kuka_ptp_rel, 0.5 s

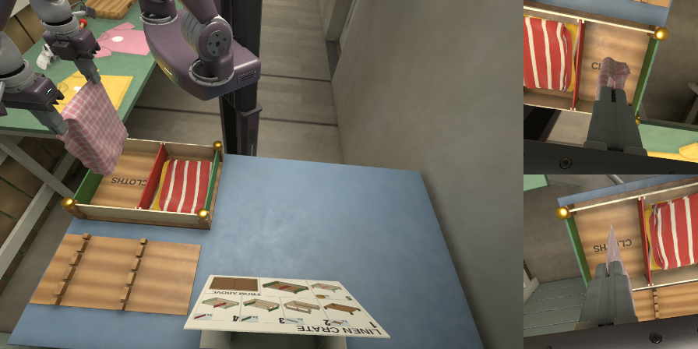R joints -39 21 4 110 0 45 -11, 350 40 1204, -1 -1 -100, -76 65 0, 2. L joints 0 19 18 92 0 50 -130, 469 188 1202, 0 0 -100, 77 -64 0, 2. Torso joints 895. Base. Camera 343 782 1644, -37 -42 -83, -81 59 6

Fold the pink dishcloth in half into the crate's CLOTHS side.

R: GRIP(0.3)
L: GRIP(0.0)
